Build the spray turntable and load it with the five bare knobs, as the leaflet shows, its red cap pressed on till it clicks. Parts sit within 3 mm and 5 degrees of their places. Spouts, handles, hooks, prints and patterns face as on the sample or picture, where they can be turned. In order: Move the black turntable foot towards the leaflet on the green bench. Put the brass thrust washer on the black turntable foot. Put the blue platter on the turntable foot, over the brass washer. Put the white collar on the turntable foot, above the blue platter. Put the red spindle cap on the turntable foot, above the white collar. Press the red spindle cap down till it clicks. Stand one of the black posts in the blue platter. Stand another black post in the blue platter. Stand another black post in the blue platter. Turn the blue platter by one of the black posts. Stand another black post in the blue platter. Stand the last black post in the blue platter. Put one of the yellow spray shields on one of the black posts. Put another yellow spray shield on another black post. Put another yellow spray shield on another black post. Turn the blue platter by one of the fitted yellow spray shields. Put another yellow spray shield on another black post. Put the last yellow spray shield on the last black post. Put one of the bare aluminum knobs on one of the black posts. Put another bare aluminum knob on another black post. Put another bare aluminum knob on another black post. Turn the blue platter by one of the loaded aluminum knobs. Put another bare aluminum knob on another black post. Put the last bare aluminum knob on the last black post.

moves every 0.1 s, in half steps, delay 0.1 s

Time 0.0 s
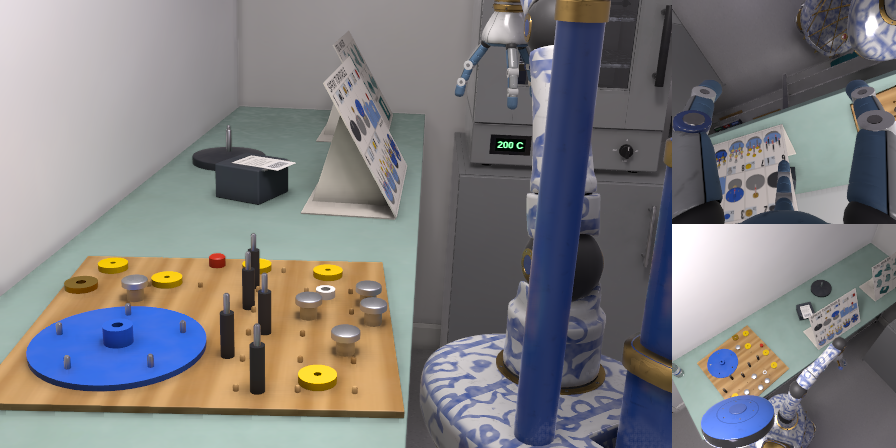C518 R579557634501600500415500447142t500418647i571541647m429541647e582520557

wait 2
R500498500
R500496500
R500494500e500494500
R500492500e500490500
R500492500e500490500
R500492500e500490500
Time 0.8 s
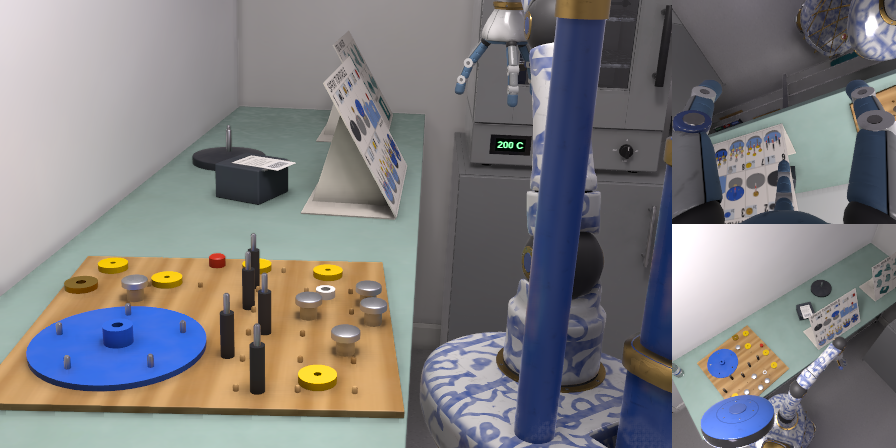C518 R579556634501600500415500447142t500418647i571541647m429541647e582519557

R500492500e500490500
R500490500e500492500
R500490500e500492500
R500492500e500492500
R500494500e500494500
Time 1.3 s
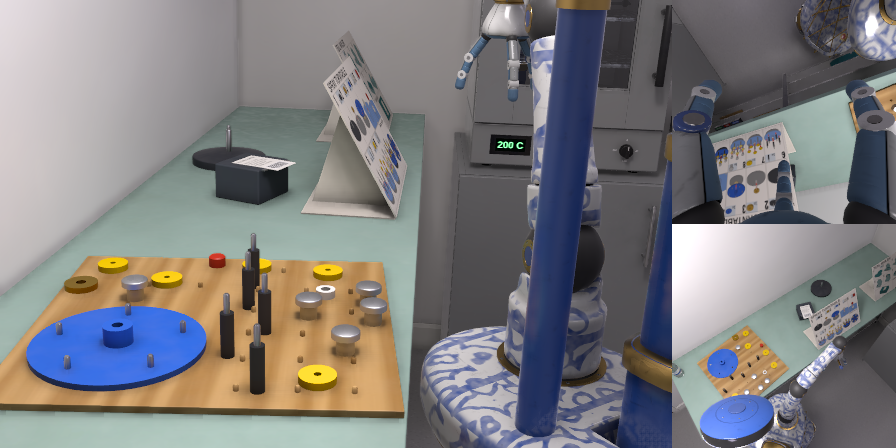C518 R579554634501600500415500447142t500418647i571541647m429541647e582517557

R500496500e500496500
R500496500e500496500
hold
hold
hold
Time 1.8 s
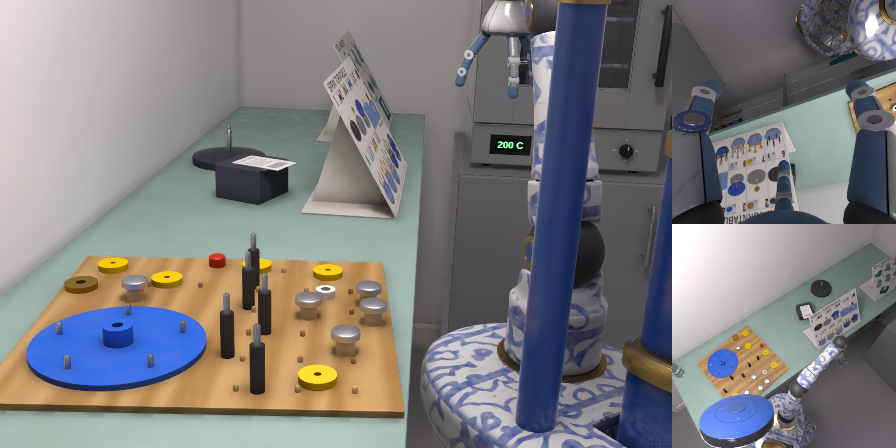C518 R579553634501600500415500447142t500418647i571541647m429541647e582515557

B501498501
B505492506
B511482514
B517472522
B522463528
B527457533
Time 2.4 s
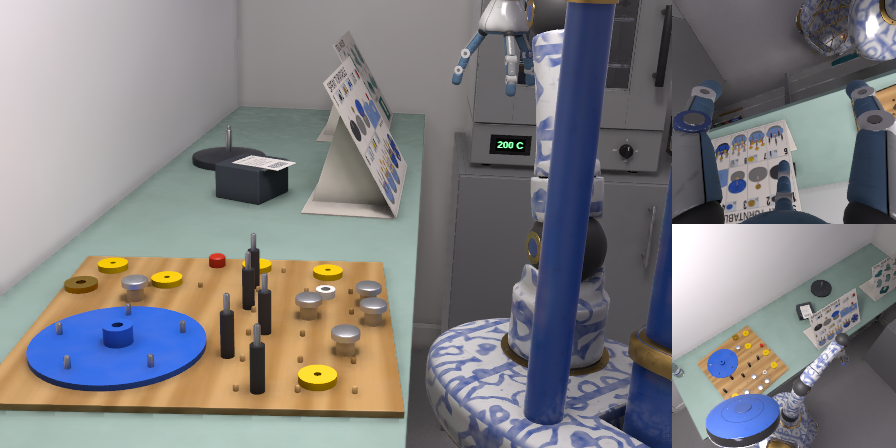C518 R578553641501600500418500443142t500418647i571541647m429541647e585515564

B530451538
B533448541
B534446542
B534446542
R500500500 B533447541
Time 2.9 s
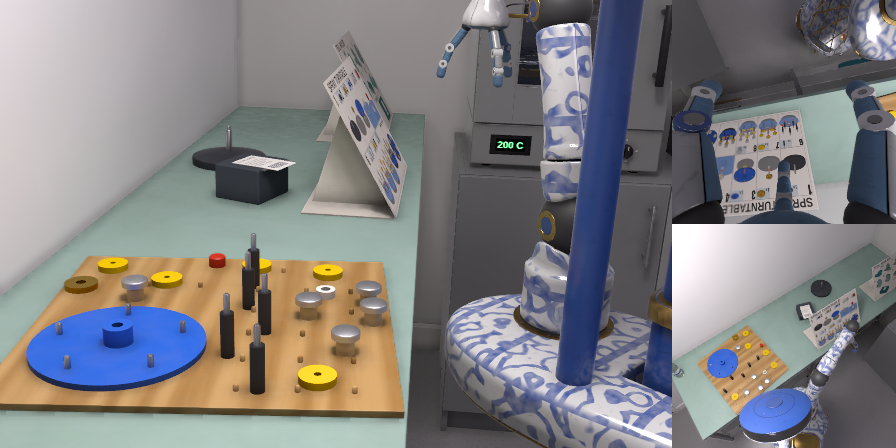C518 R573553667501600500427500432142t500418647i571541647m429541647e591515592

B531451538
B527457534
B522464529
B517472522
B511481514
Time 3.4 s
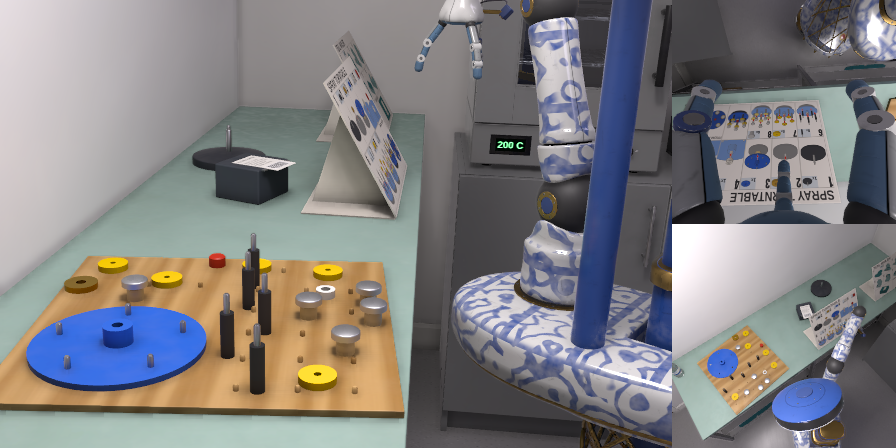C518 R565553690501600500437500422142t500418647i571541647m429541647e593515618

B505490507
hold
hold
hold
hold
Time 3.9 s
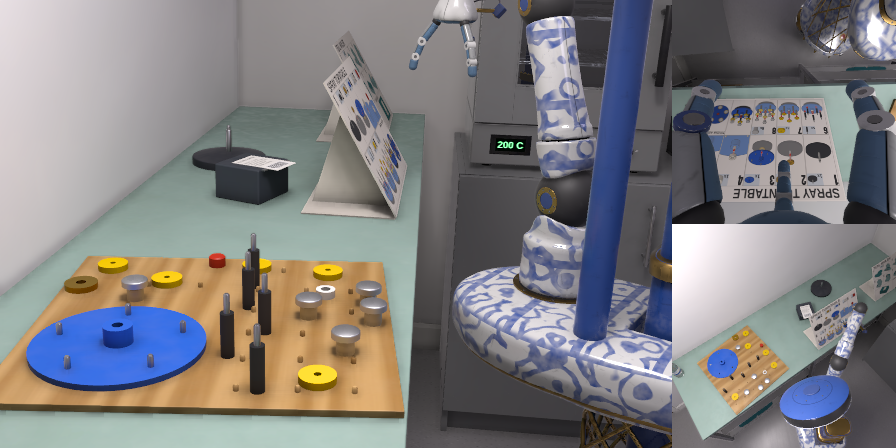C518 R564553694501600500439500421142t500418647i571541647m429541647e593515623

hold
hold
R500494500
R500482500e500482500
R500468500e500464500
R500456500e500456500
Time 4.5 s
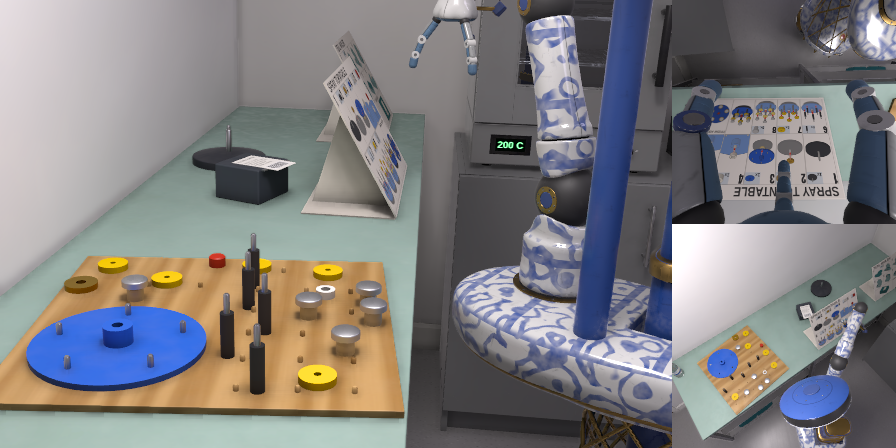C518 R563550694501600500439500421142t500418647i571541647m429541647e593512623

R500448500e499458503
R500450500e499460503
R500458500e500460500
R500458500e500460500
R500460500e500460500
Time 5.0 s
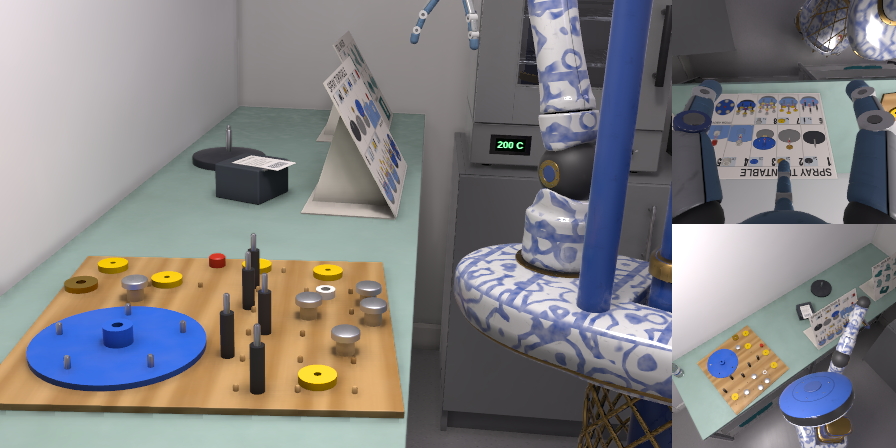C518 R563538694501600500439500421142t500418647i571541647m429541647e593503624

R500462500e500460500
R500462500e500460500
R500460500e500460500
R500466500e501458497
R500480500e503466495
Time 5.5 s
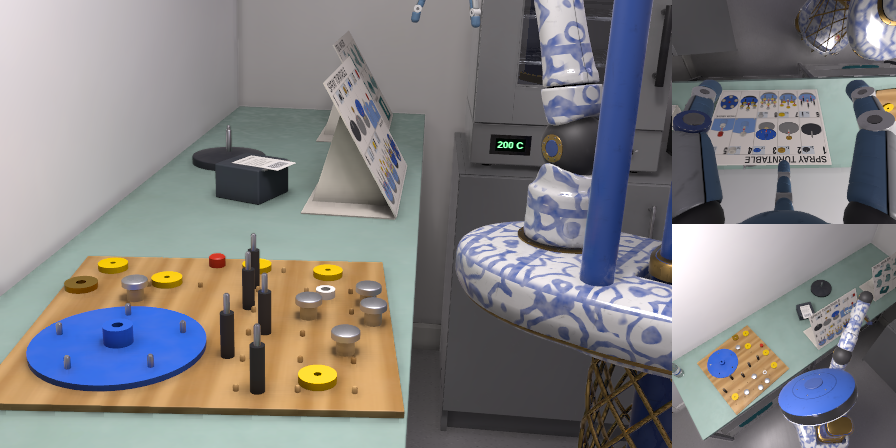C518 R563527694501600500439500421142t500418647i571541647m429541647e593491624

hold
hold
hold
hold
hold
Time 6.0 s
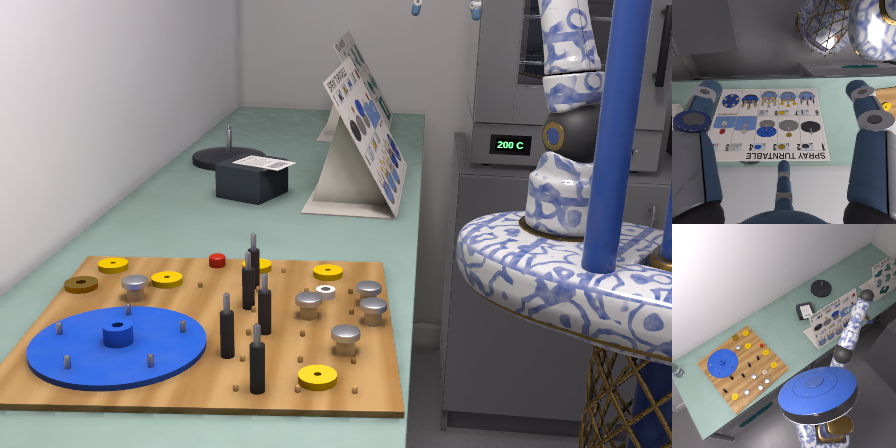C518 R563524694501600500439500421142t500418647i571541647m429541647e593487623

B501497502
B504490506
B507482511
B509475516
B512468520
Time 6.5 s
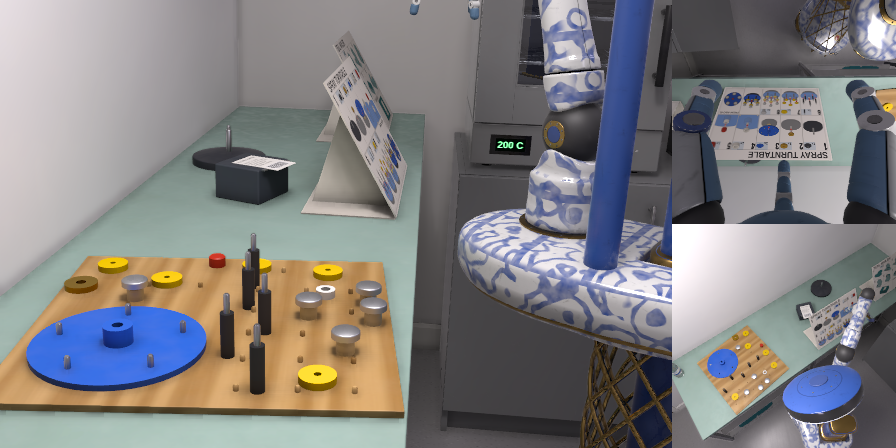C518 R563524699501600500441500419142t500418647i571541647m429541647e594487627

B515462524
B517456528
B519451532
B522446535
R500500502 B524442537
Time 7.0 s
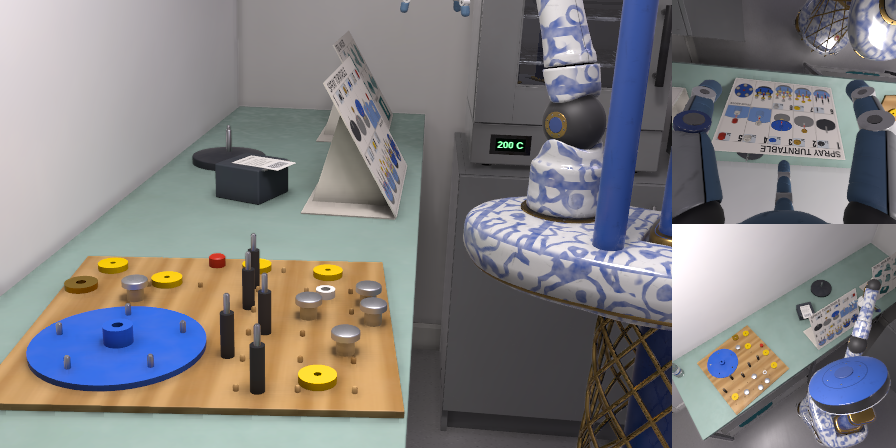C518 R558524719501600500451500413142t500418647i571541647m429541647e597487653

B524439539
B525437540
B526436541
B526436541
B526436541
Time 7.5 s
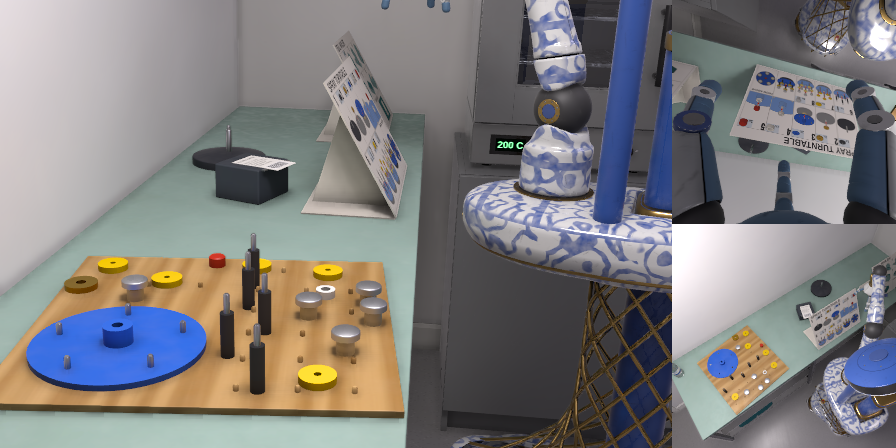C518 R548524743501600500464500407142t500418647i571541647m429541647e597487679

B526437540
B525439539
B523442537
B521446534
B519451531
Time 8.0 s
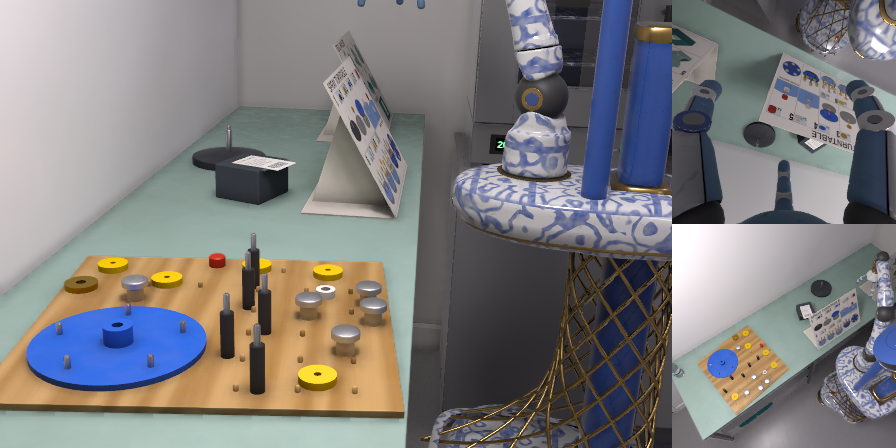C518 R534524768501600500479500402142t500418647i571541647m429541647e591487716

B517457528
B515463524
B512469520
B509475516
B507482511
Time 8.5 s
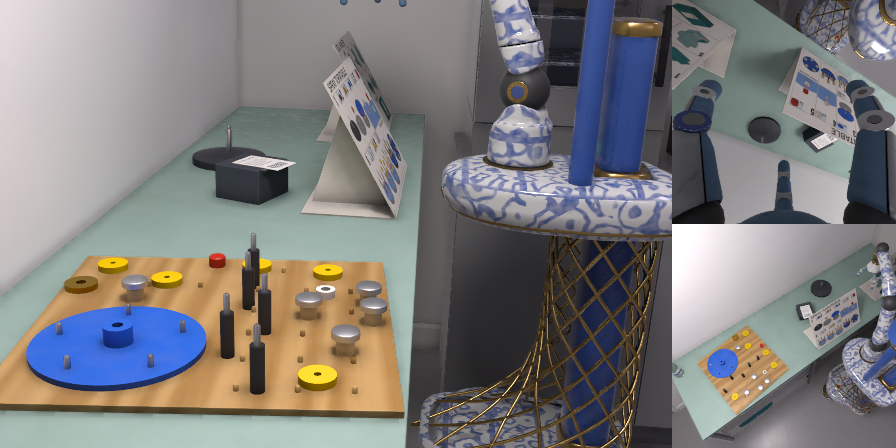C518 R525525779501600500487500401142t500418647i571541647m429541647e587487731

B504490506
hold
hold
hold
hold
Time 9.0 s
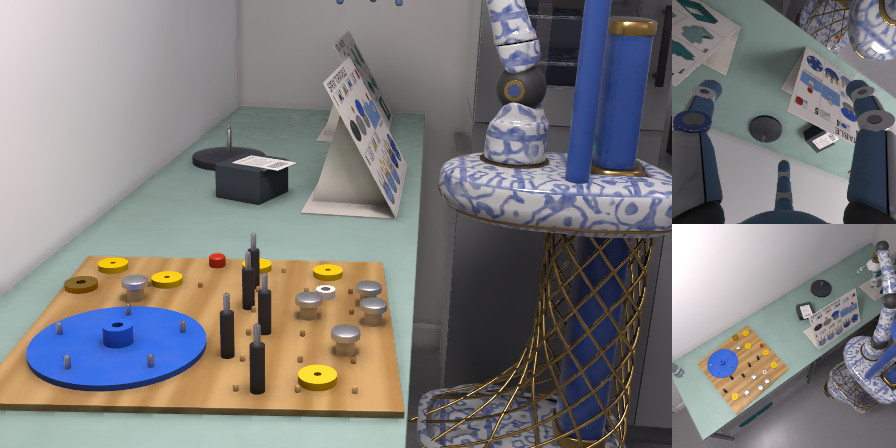C518 R523524781501600500489500401142t500418647i571541647m429541647e585487736

R476508499500504502500t500502500i499499500m501499500
R450514495499510504500t500507500i494497500m506497500
R424522491500514508500t500512500i490494500m510494500
R406528489500516510500t500511500i490495500m510495500
R398532487500518510500t500509500i491495500m509495500
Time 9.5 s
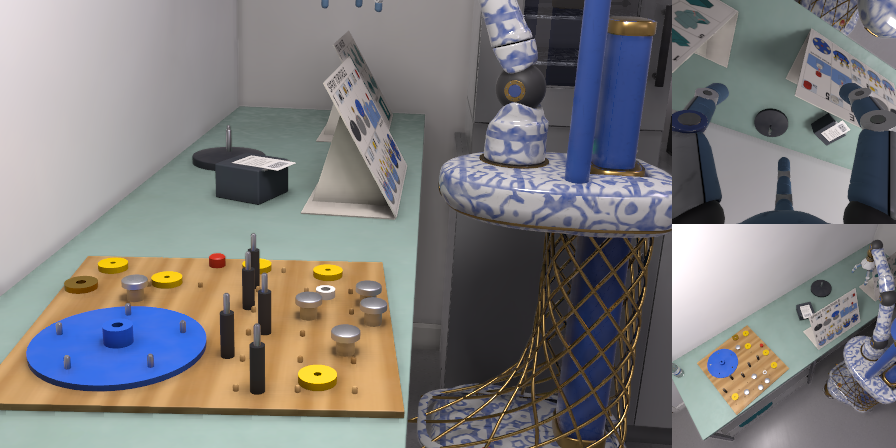C518 R510528780497600500481500402129t500427647i563536647m437536647e579489738

R394534490500520510500t500506500i491495500m509495500
R396532489499520512500t500505500i491494500m509494500
R396534489499518512500t500505500i491495500m509495500
R400542488499518512500t500506500i491495500m509495500
R402552490499520512500t500507500i491495500m509495500
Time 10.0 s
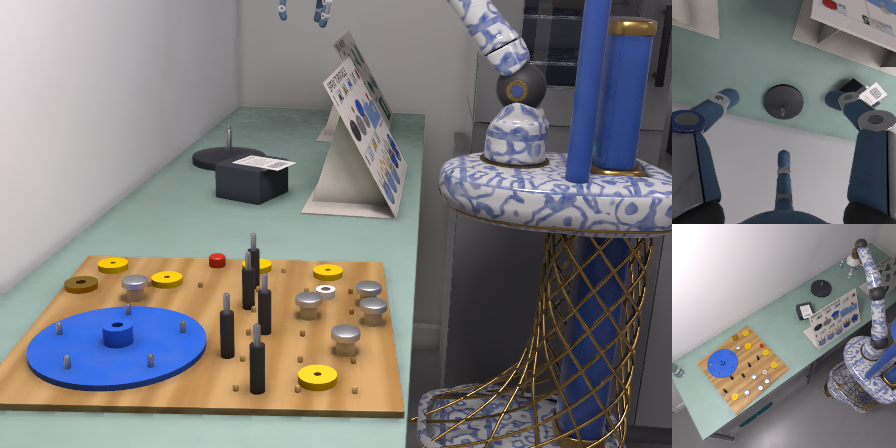C518 R481538777488599501464497407102t500437647i550529647m450529647e560500742

R412562490499520512500t500508500i490494500m510494500
R420572492499520512500t500508500i490494500m510494500
R426580492499520512500t500508500i490494500m510494500
R430584492499520512500t500508500i490494500m510494500
R432586493499520512500t500509500i489494500m511494500
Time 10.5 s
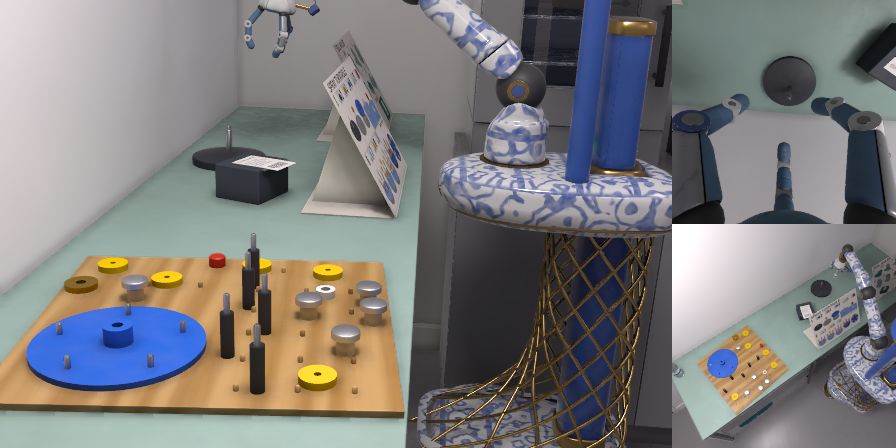C518 R459557774479598504448492415073t500449647i536521647m464521647e547513743

R434588493499518512500t500511500i489493500m511494500
R436590494499518512500t500512499i490494499m510494499
R440592495499520512500t500513499i495497499m505497499
R449594497501518513500t500513500i496498500m504498500
R461594499502516511500t500506500i499499500m501499500
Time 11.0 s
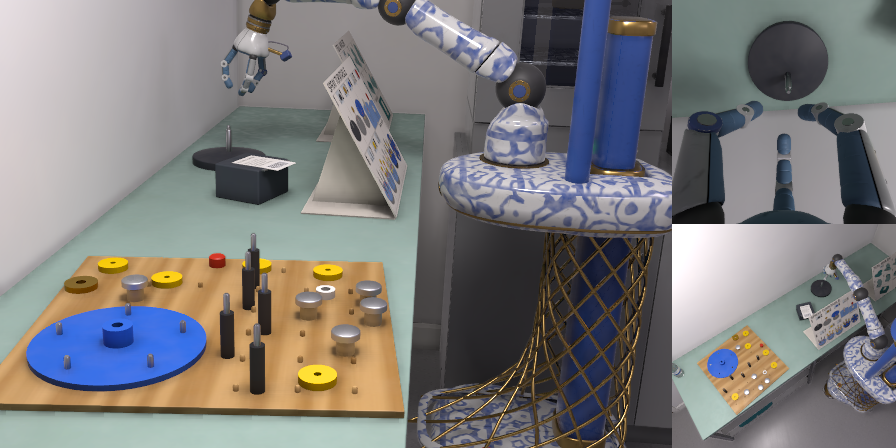C518 R440585772469595508434485427040t500468646i523513646m477513646e537526741

R475578501501510506500t500506498i488493496m513493496
R487556501t500502500i499500500m501499500
R496530501t500505499i494497498m506497498
R500510502t500514495i486492492m513492492
Rt500501501i504502501m496502501
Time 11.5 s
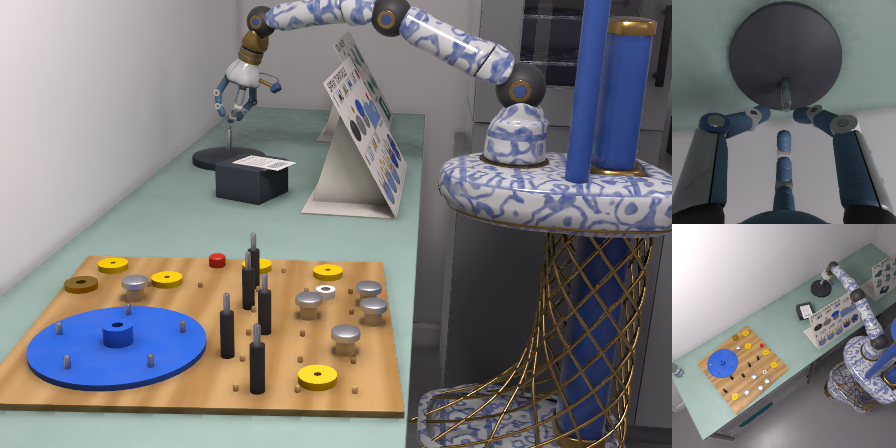C518 R436598772467594510431483430021t500477645i514509644m486509644e534531741

hold
hold
R498518498t500496501i507504502m493504502
R497538495
R497546497t500498500
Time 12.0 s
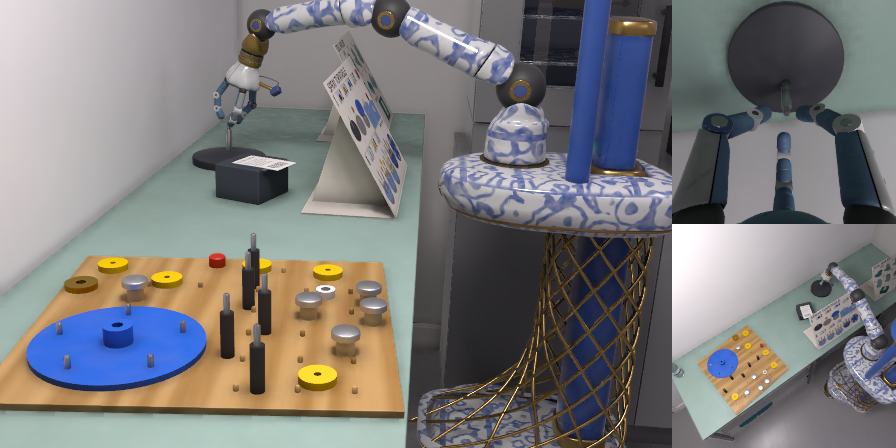C518 R436601772467594510431483430034t500474647i522513646m478512646e534531741

R498546500
R500544500
R500538498
R500528500
R500520500
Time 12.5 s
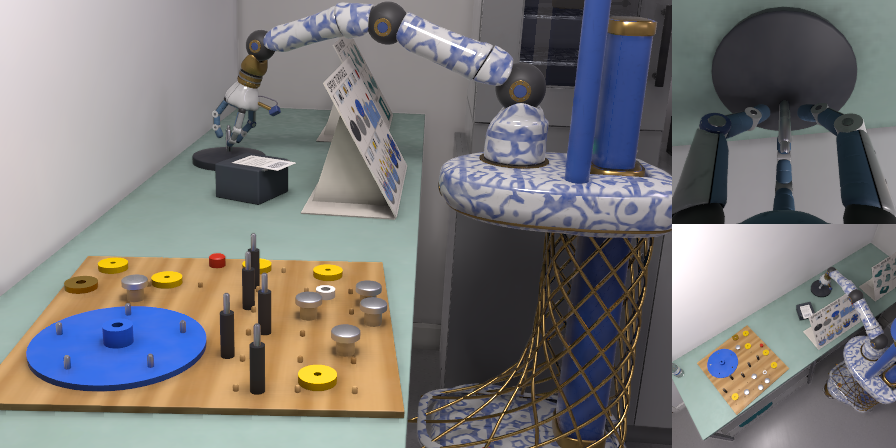C518 R436613771467594510431483430037t500473647i523513646m477513647e532535741

R500512500
hold
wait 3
Rt500505500i496498500m504498500
hold
Rt500506500i496498500m504498500
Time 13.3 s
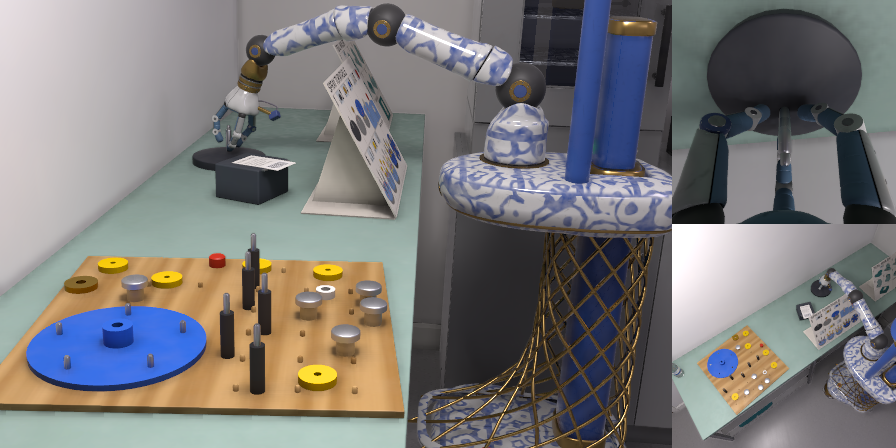C518 R435615771467594510431483430036t500474647i523513647m477513647e531536741

Rt500505500i496497500m504497500
Rt500505500i496497500m504497500
Rt500505500i496497500m504497500
Rt500505500i496498500m505498500
Rt500505500i495498500m505498500
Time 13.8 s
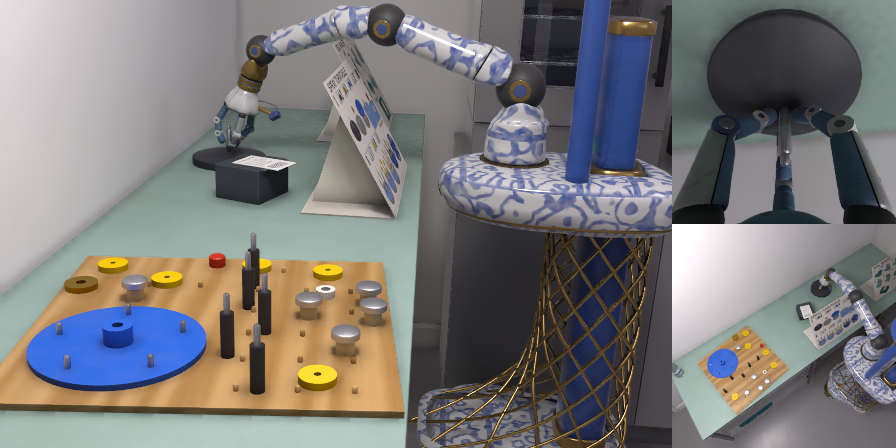C518 R435615771467594510431483430019t500483647i516509647m484509647e531536741

Rt500505500i495498500m505498500
Rt500505500i495497500m505497500
Rt500501499i499499499m502499499
Rt500512493i485491490m516491490
Rt500523485i472484478m528483477
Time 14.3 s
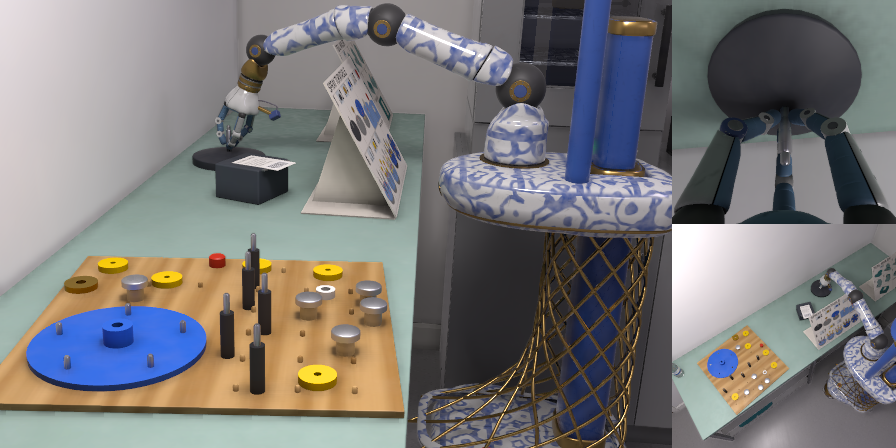C518 R435615771467594510431483430012t500487647i512507647m487508648e531536741

Rt500530479i465480468m536479467
Rt500528480m535480468
hold
Rt500527481i467480470
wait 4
R500494498
hold
hold
R502488498
R502480498
R502474500
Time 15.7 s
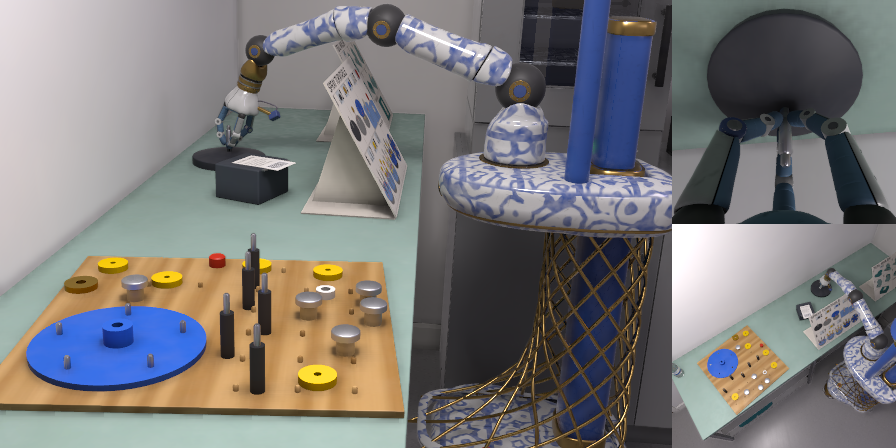C518 R435615771468594509431483430007t500490645i511507646m489506646e531536741

R502468500
R502464498
R502460498
R504460499
hold
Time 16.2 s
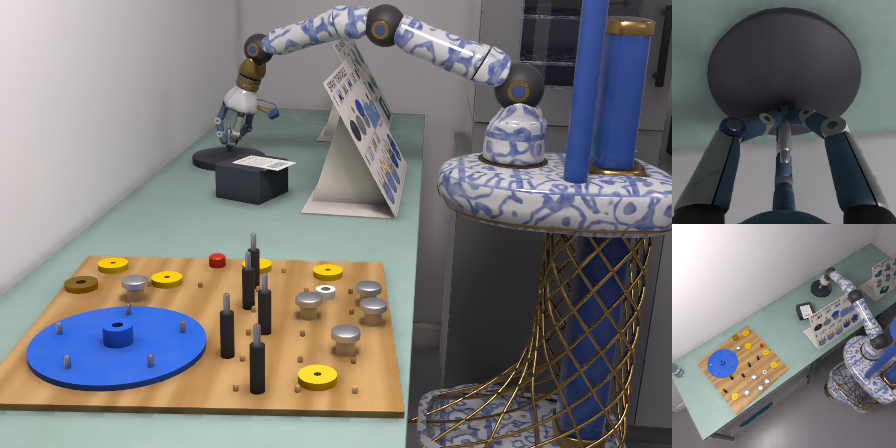C518 R435614771469595509431484430008t500488646i512505646m490505646e531536741

Rt500529479i465481468
R506466499
hold
hold
R513444497
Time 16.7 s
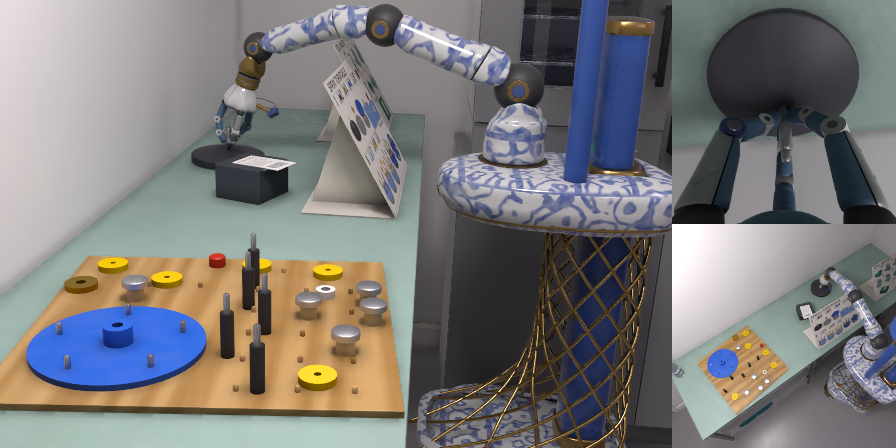C518 R435613771468594509431483430008t500488646i513504646m491506646e532536741

Re510470490
hold
hold
R505464497
R509452498
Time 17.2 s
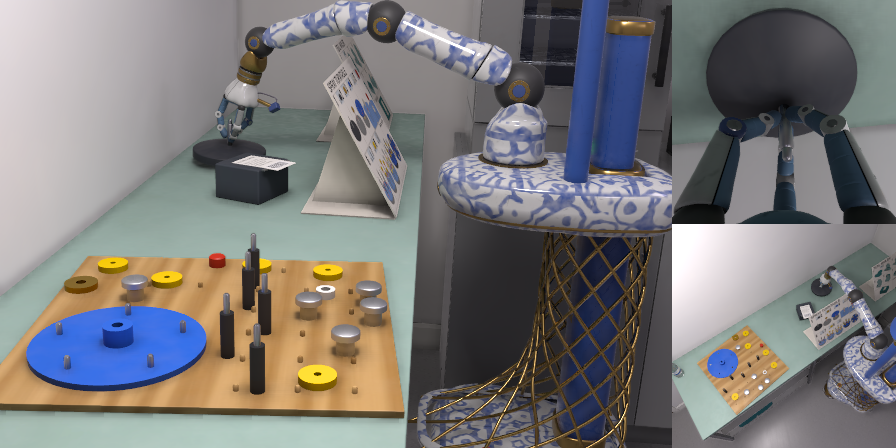C518 R435610771468594509431483430008t500488646i515502646m493507646e532534740

R509446498
R509448498
R511440496
R517426496
R530418494
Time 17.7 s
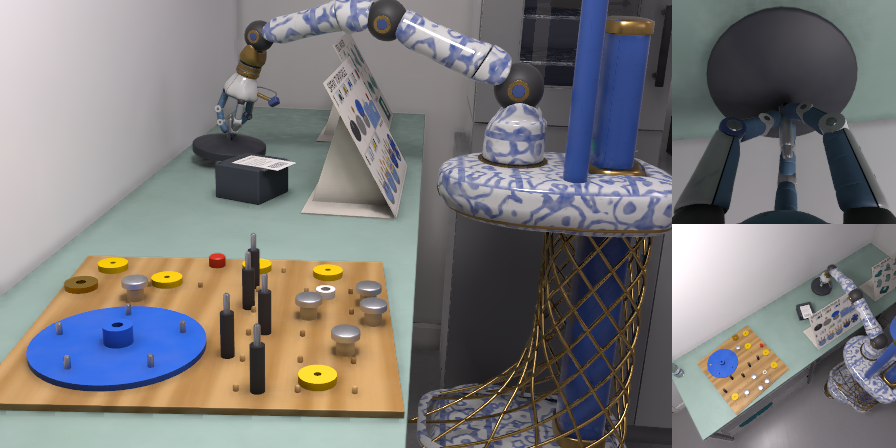C518 R435605771468594509431484430009t500488646i517498646m497508645e533532740

R540422495
R546428494m523478472
R551430493
R553432493
R551432493
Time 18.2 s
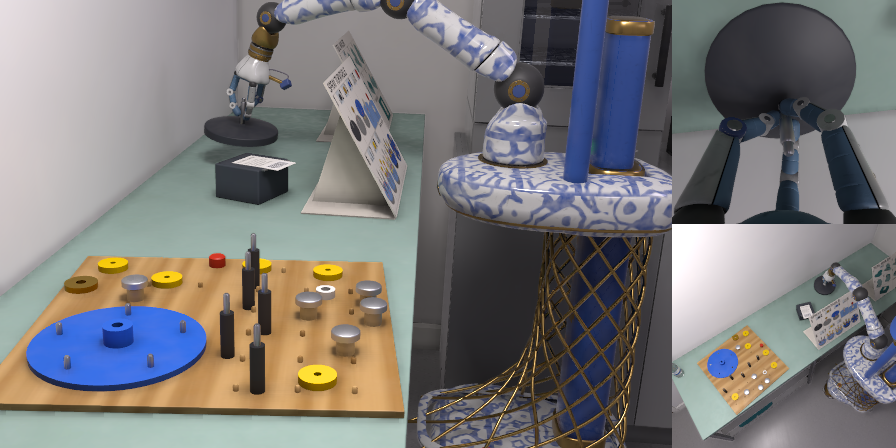C518 R444594770468594509431483430012t500489646i520492645m505509642e541519738

R551434491i459498472m515478477
R553438491t500522485i467503480m514476478
R552442495t500512492i474506486
R535500498t500510494i476504487m505481490
R515516499t500485510i504521511m477497515
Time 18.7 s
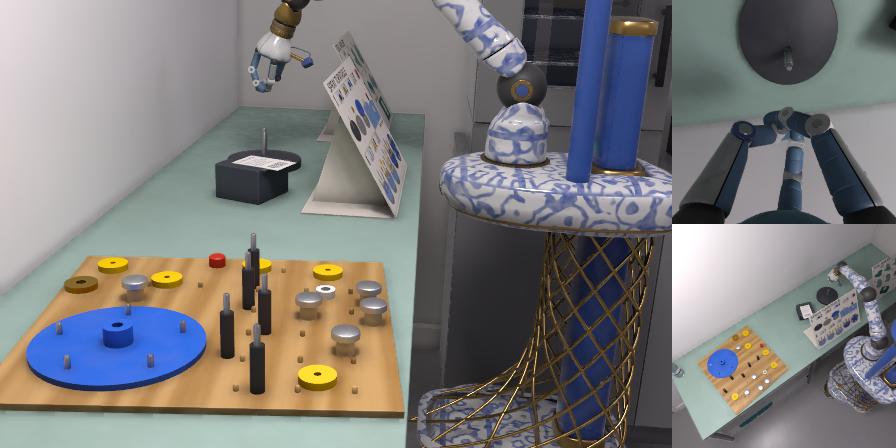C518 R457580769465593510431482430012t500508636i503483635m517507632e552505735

Rt500487510i500519508m477496514
R504500499t500489508i496517505m480494512
hold
Rt500499501i489509498m487495506
Rt500496503i493511501m484497508
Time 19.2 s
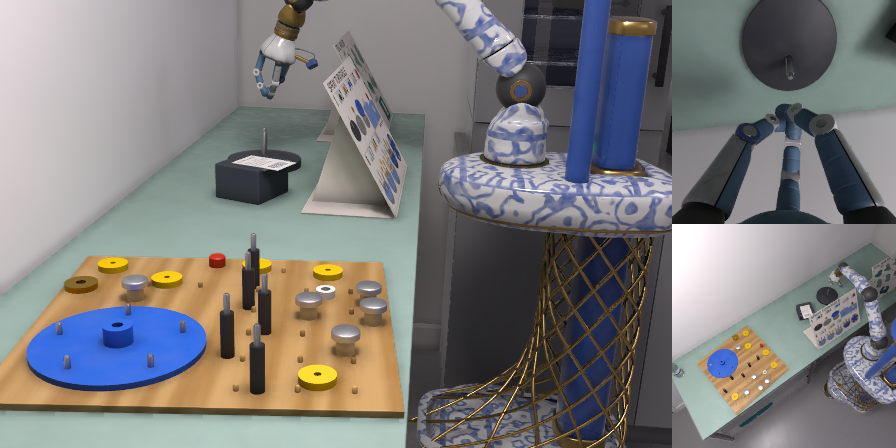C518 R458582769467594510431483430003t500501644i511491645m511506638e553504735

Rt500495503i494512501m483497508
Ri494511501m483498508
Ri494510501m483498508
Rm486498506
Rm486497506
Rt500499500i493506499m489497504
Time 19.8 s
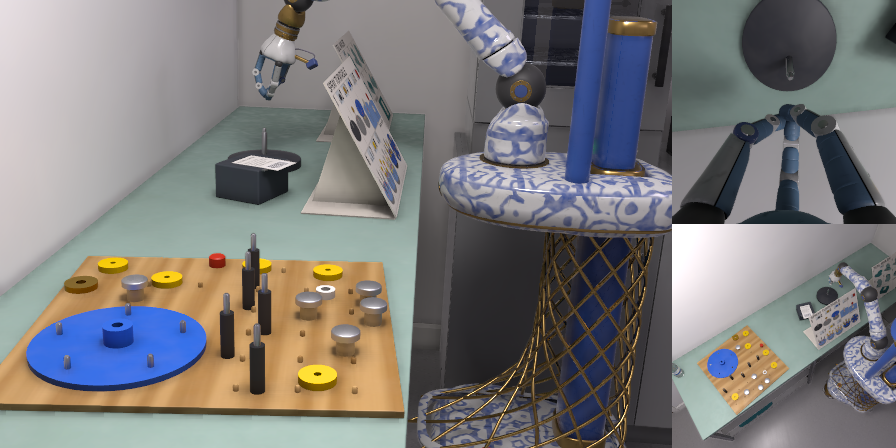C518 R458582769467594509431483430000t500497647i512496648m505507642e553504735

Rt500501498i491504497m492496502
Rt500502498i490504497m493496502
Ri492501497m495498502
R498512498498500491500t500499500i494503498m492499503
R497532493493500478500t500489501i503508499m484504504
R496546491491500469500t500480501i511513500m476509505
R496552489489500465500t500479500i513514500m476510504
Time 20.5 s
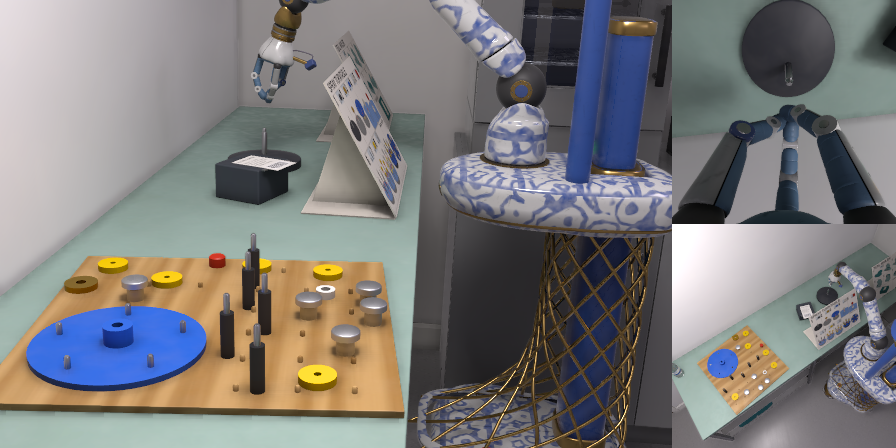C518 R459585768475596507430487430001t500495646i513497647m502508642e549508736

R498550491491500469500t500485500i510511501m484505502
R499548496493500476500t500493500
R501536496495500485500i501504500
R500516498m499499500
hold
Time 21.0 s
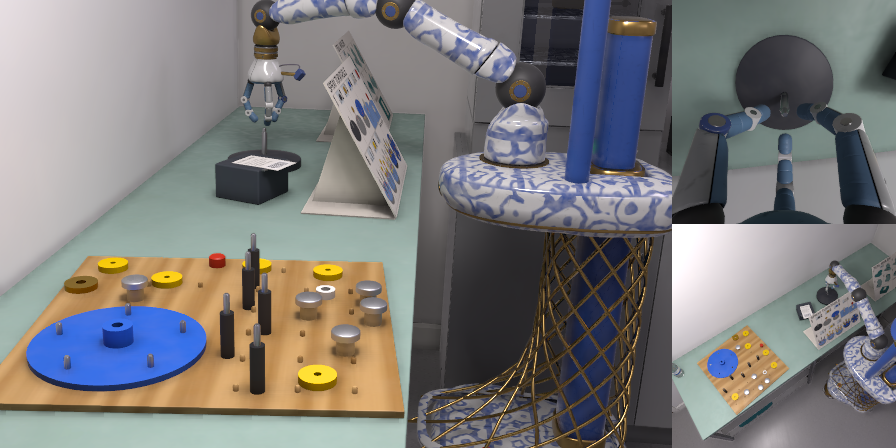C518 R459598766500600501428500431037t500473647i524512647m478515646e536527740

Rt500501500
Ri499500500m500499500
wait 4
R500500500
R500502502
hold
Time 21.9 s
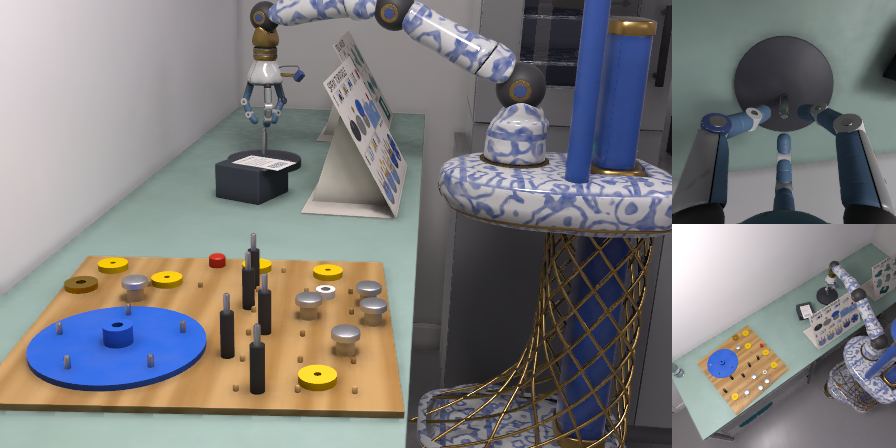C518 R459599766500600500428500431036t500474646i523513647m477513646e535527741

R500500500
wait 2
R500512500
R502532498
R503546497
R502550498
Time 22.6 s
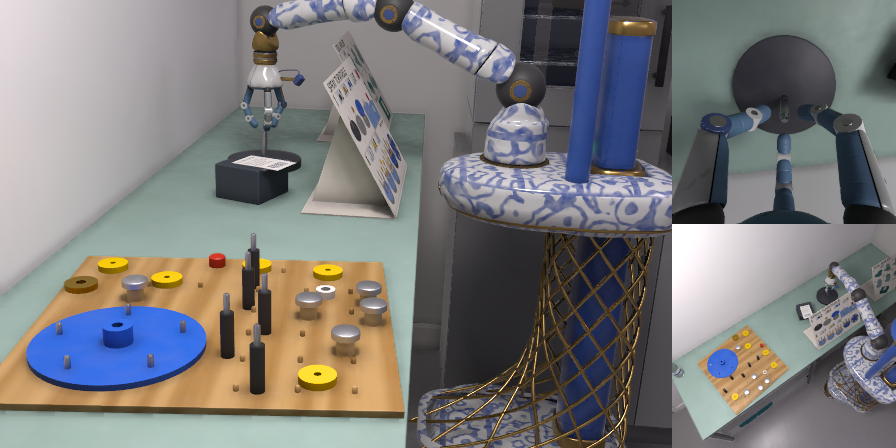C518 R459602766500600500428500431036t500474646i523513647m477513646e535528740

R500548500
R500546500
R500536500
R500526500
R500516500
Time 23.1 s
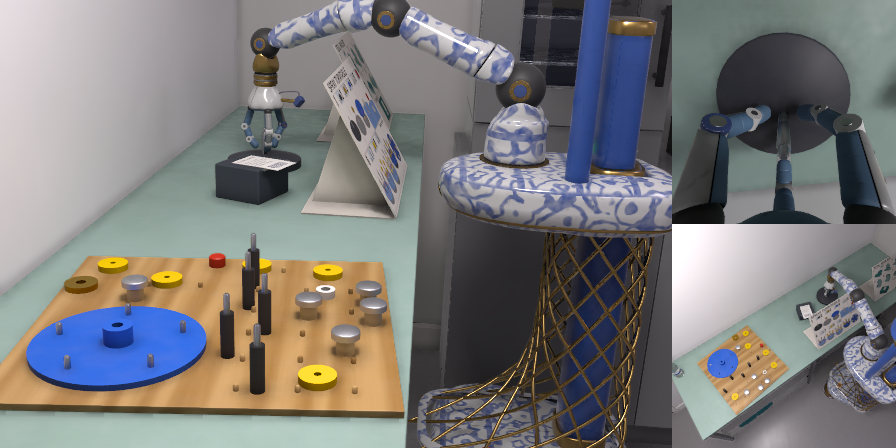C518 R459615766500600500428500431036t500474646i523513647m477513646e534531741

hold
R500500500
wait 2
Rt500503500i497498500m502499500
Rt500505500i495498500m504498500
Ri495497500
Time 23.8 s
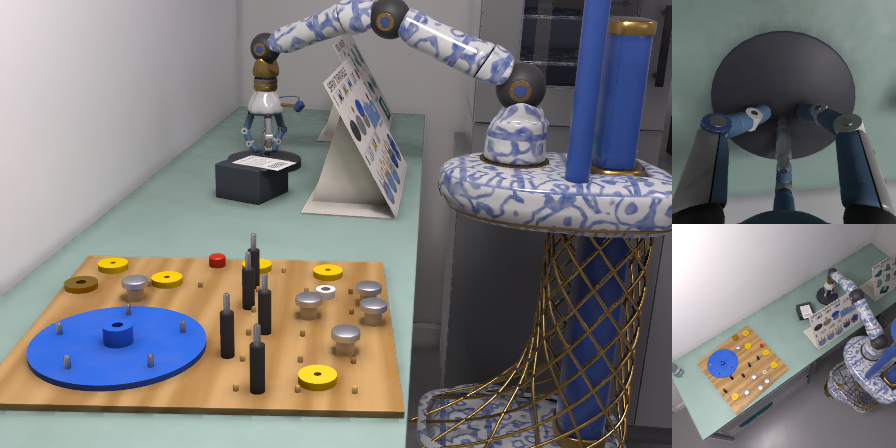C518 R459617766500600500428500431035t500475647i522513647m477513646e533532741

Rt500505500i495497500m504498500
Rt500505500i495497500m504498500
Rt500505500i495497500m504498500
Rt500505500i495497499m504498500
Rt500505500i495497499m504497500
